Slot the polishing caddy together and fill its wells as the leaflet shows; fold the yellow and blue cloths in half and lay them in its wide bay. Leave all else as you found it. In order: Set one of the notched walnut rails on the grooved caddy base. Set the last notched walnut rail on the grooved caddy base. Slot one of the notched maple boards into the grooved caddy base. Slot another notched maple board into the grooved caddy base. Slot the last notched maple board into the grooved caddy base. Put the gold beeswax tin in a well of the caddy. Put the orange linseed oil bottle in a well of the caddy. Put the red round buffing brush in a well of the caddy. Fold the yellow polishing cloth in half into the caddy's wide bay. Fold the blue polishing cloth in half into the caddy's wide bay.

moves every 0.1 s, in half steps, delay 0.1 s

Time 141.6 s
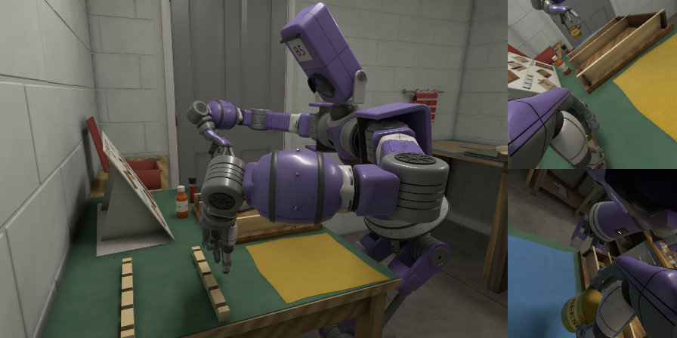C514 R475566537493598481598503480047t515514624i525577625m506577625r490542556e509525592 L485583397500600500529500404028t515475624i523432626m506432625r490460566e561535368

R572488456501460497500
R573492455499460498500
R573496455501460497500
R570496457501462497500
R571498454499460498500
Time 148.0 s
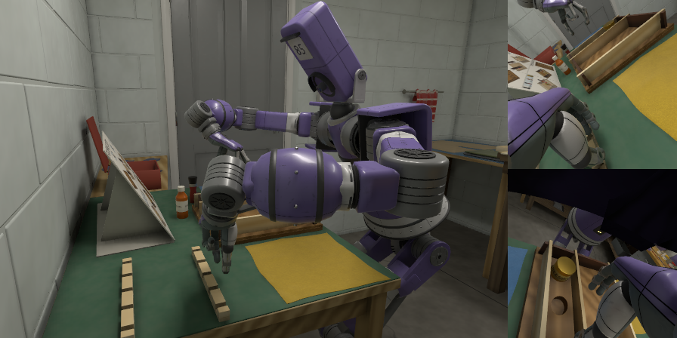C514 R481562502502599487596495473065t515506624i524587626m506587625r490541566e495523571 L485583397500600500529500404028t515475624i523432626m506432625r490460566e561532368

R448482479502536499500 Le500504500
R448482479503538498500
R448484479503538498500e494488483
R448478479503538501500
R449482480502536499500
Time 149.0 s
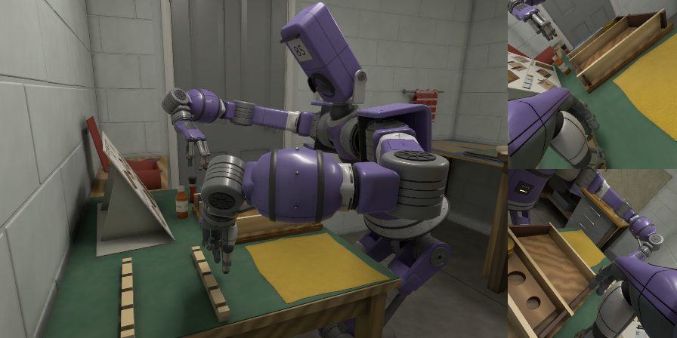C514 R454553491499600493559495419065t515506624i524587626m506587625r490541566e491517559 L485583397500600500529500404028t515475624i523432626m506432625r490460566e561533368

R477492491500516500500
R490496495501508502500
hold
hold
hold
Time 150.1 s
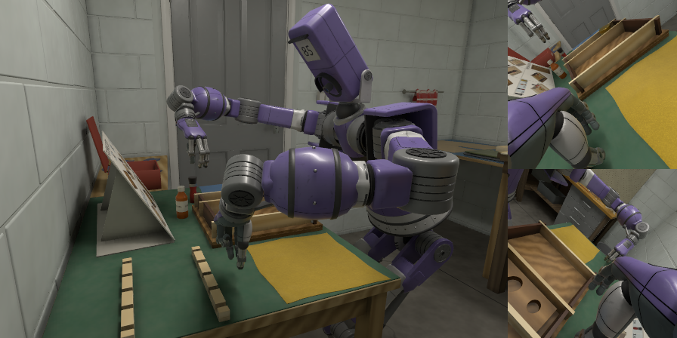C514 R462552497498600494554496416065t515506624i524587626m506587625r490541566e502516568 L497583405500600500530500405028t515475624i523432626m506432625r490460566e577533380

B464477508
B475484505
R495502496 B489494502
hold
hold
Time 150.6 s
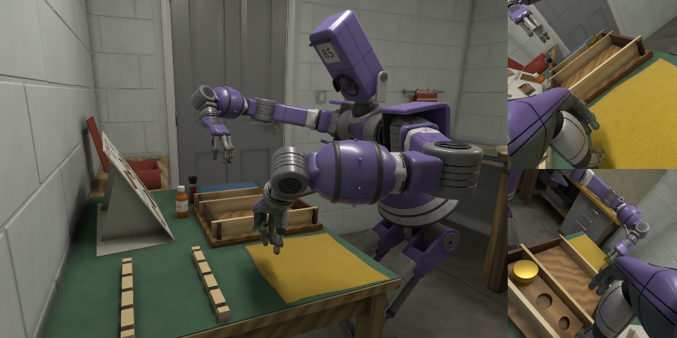C514 R474551507498600493556496417065t515506624i524587626m506587625r490541566e511516575 L512583415500600499532499405028t515475624i523432626m506432625r490460566e589533389

hold
hold
hold
hold
hold
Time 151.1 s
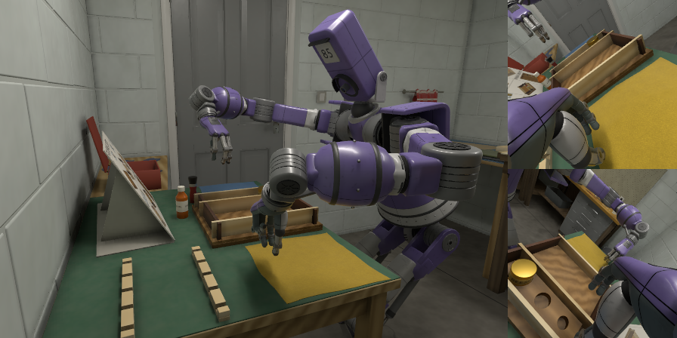C514 R473552506498600494556496417065t515506624i524587626m506587625r490541566e511516575 L511583414500600500532500405028t515475624i523432626m506432625r490460566e588533388

R491502497500508500500
R477504491502516499500
R464508485502524499500
R454510480502532499500
R447510477503538498500
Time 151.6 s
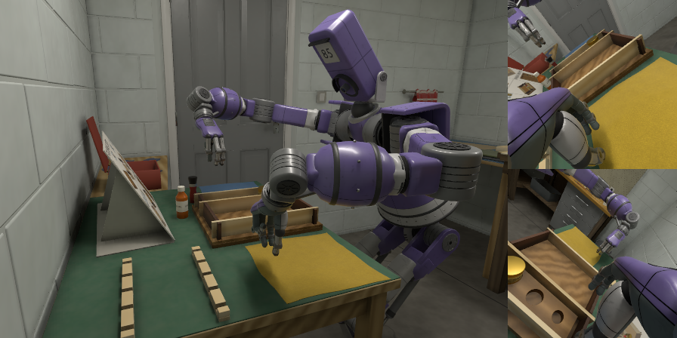C514 R468553503498600495544496410065t515506624i524587626m506587625r490541566e510516573 L511583414500600500532500405028t515475624i523432626m506432625r490460566e588533389

R447510477503538498500
R447510477502538499500
R445510478502538499500
R444510476503540498500e498496453
R446514475504538500500e500496448
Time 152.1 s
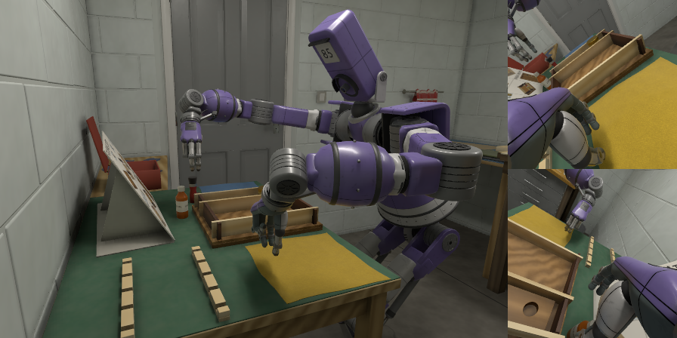C514 R454555498500600498510498400065t515506624i524587626m506587625r490541566e509517563 L511583414500600500532500405028t515475624i523432626m506432625r490460566e588533389

R450524478503534501500e501506450
R458538482502530499500
R474544489502520499500
R490542495
R498526501
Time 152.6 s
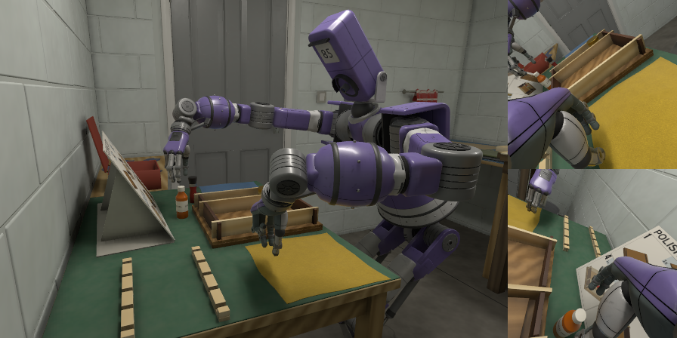C514 R444565493501600500484500401065t515506624i524587626m506587625r490541566e509521550 L511583414500600500532500405028t515475624i523432626m506432625r490460566e588533389

hold
hold
hold
R500512500t500505500i500496500m501495501
R500528500
R500540500i500496500m500495500
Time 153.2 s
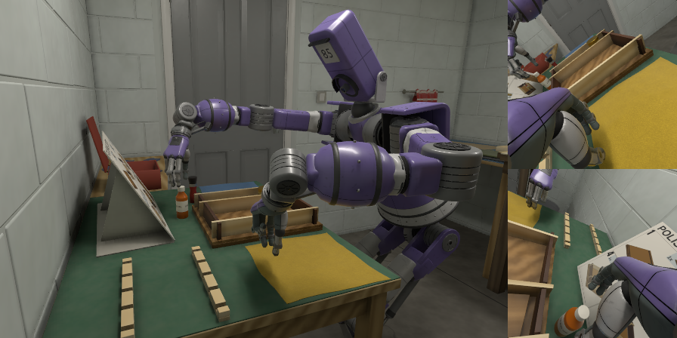C514 R443567493500600500484500401064t515507624i524586626m506586625r490541566e509522551 L511583414500600500532500405028t515475624i523432626m506432625r490460566e588533389

R499542498498500501500t500504500i500495500m500495500
R502546499t500504500i500495500m500495500
R500546500t500504500i500495500m500495500
R500538500t500504500i500495500m500495500
R501528497501500502500t500504500i500494500m500495500
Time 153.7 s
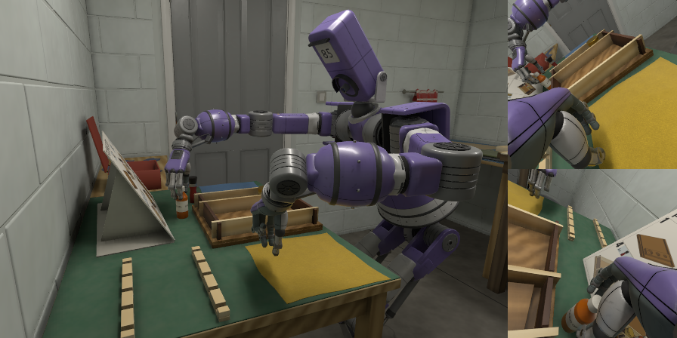C514 R443579493500600499484500401047t515515624i524578626m506577626r490541566e508529552 L511583414500600500532500405028t515475624i523432626m506432625r490460566e588533389

R502518499t500504500i500494500m500495500
R500506500t500504500i500494500m500495500
Rt500504500i500494500m500494500
Rt500504500i500494500m500494500
Rt500505500i500494500m500494500
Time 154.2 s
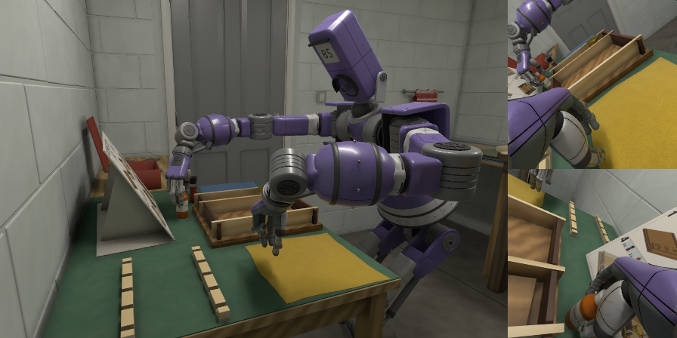C514 R444582493500600500484500401034t515520625i524569626m506569626r490541566e508530553 L511583414500600500532500405028t515475624i523432626m506432625r490460566e588533389

Rt500505499i499498499m500498499
Rt501514497i499495498m500495497r500500498
Rt502523494i498491497m499491496r500500497
Rt502524494i499489497m499489496
Ri498487497m499488496r500500497
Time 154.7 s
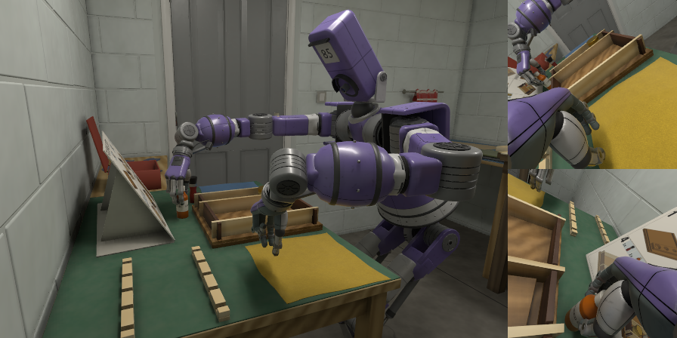C514 R444582493500600500484500401030t515522624i524567625m506567625r490541564e508530553 L511583414500600500532500405028t515475624i523432626m506432625r490460566e588533389

Rr500500497
Rm500488496
R500496500r500500497
R500480500
R503458501
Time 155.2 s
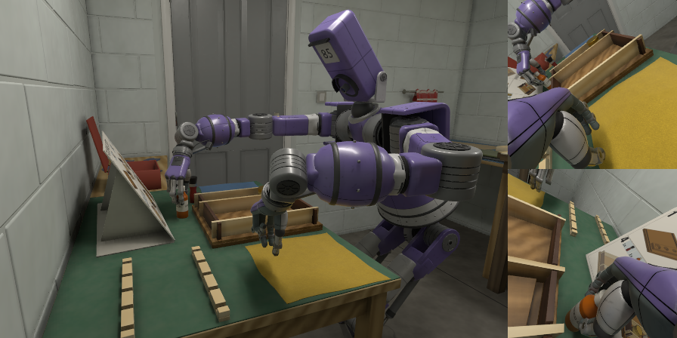C514 R444582493500600500484500401029t515522624i523567626m506566625r490541560e508530553 L511583414500600500532500405028t515475624i523432626m506432625r490460566e588533389

R515436505500504500500t501523494r500501498e502454539
R533422510500508500500e504436569
R550416515500514500500
R566416517499518498500r500501499
R573422517499518498500
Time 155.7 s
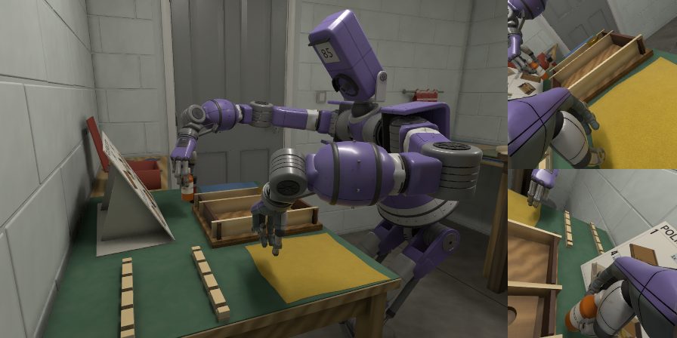C514 R452563495499600500476500403029t515522624i523566626m506566625r490542557e510514571 L511583414500600500532500405028t515475624i523432626m506432625r490460566e588533389

R579428518499520498500
R587446520499524498500e540438572
R597470525501528497500e546442571
R601504527501532497500e542468568
R596532526501532497500e533496562
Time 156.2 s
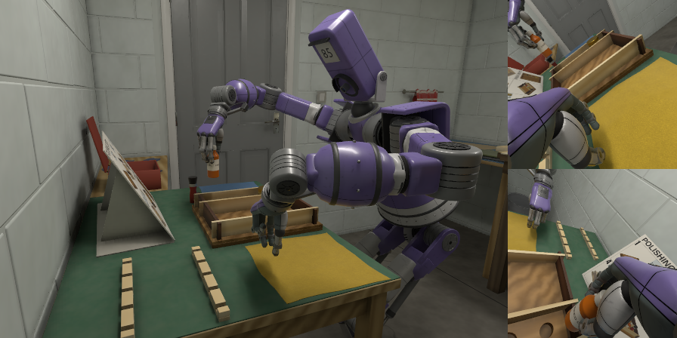C514 R474550501499600500455500411029t515522624i523566626m506566625r490542556e521500590 L511583414500600500532500405028t515475624i523432626m506432625r490460566e588533389

R586550523500530496500e520518549
R572556520498526497500e512522533
R545552511499516498500
R519542504
R504524500
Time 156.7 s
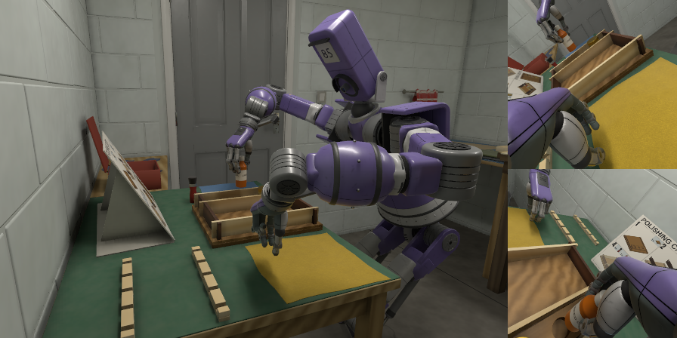C514 R492562506500600499437499422029t515522624i523566626m506566625r490542556e524504599 L511583414500600500532500405028t515475624i523432626m506432625r490460566e588533389

hold
R500500500
hold
hold
hold
R500514500
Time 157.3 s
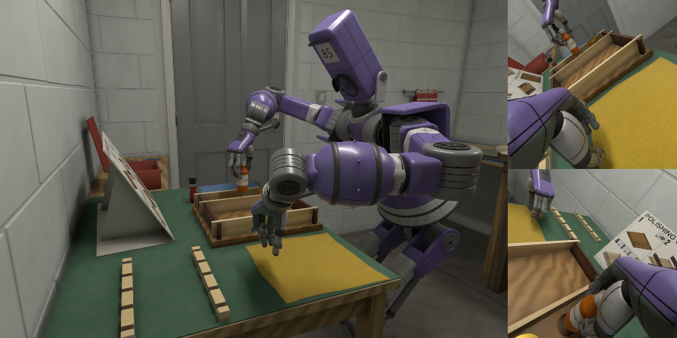C514 R492564506501600499437500422029t515522624i523566626m506566625r490542556e523505598 L511583414500600500532500405028t515475624i523432626m506432625r490460566e588533389

R500530500
R500536500
R502532499t500523494m500489496r500501499
R502518499
R500506500
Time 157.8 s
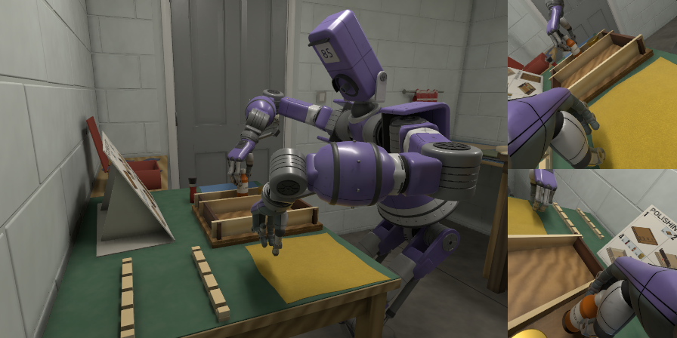C514 R492572506501600499437500422029t514522624i523566626m506567626r490543556e522509598 L511583414500600500532500405028t515475624i523432626m506432625r490460566e588533389

hold
hold
R499500498
R499502498499502498500
R500504500
R500506500
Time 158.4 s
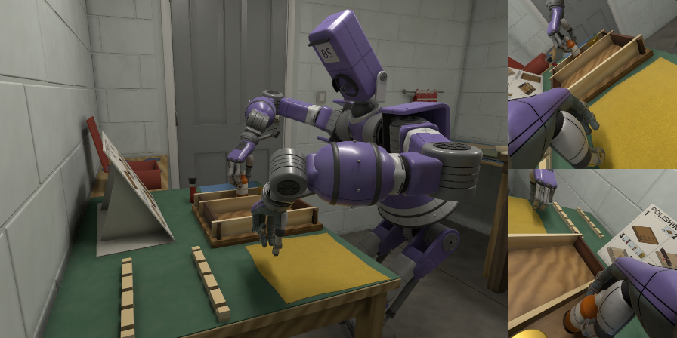C514 R492572506501600499437500422029t514522624i523566626m506567626r490543556e522509598 L511583414500600500532500405028t515475624i523432626m506432625r490460566e588533389

R502510499
R500512500
R500510500
R500510500t503523494
R500510500
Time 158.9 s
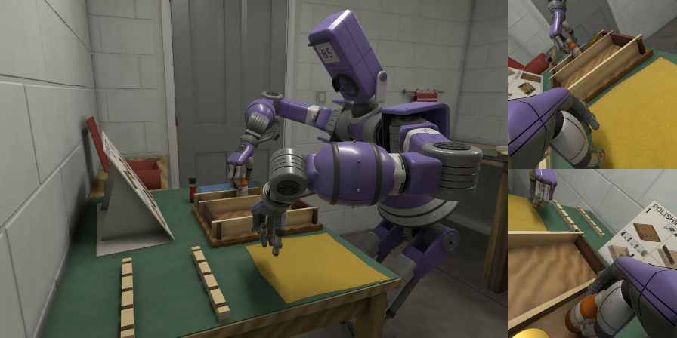C514 R492575506501600499437500422029t514522624i523566626m506567626r490543556e521510598 L511583414500600500532500405028t515475624i523432626m506432625r490460566e588533389

R500510500e499500498
R500510500e499500498
R500510500e499500498
R500510500
R500510500
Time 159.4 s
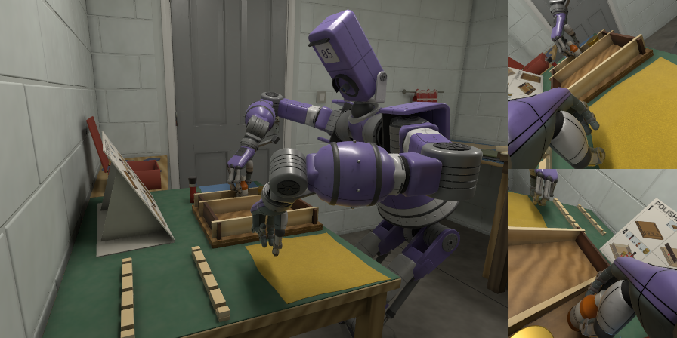C514 R492577506501600499437500422029t514522624i523566626m506566626r490543556e521511597 L511583414500600500532500405028t515475624i523432626m506432625r490460566e588533389

R501512502
R500500500
hold
hold
hold
